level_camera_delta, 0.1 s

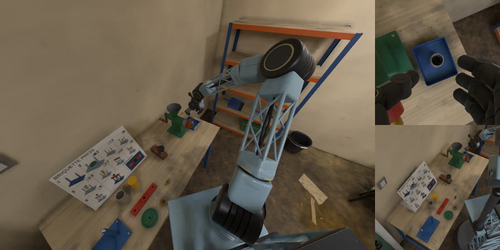R 47 680 809, -13 92 37, 86 -8 51, 57, tips 0 -41 176, 30 39 178, 0 39 178, -30 39 178. Camera 1694, 0 72 69, 100 0 0

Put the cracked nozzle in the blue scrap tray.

done
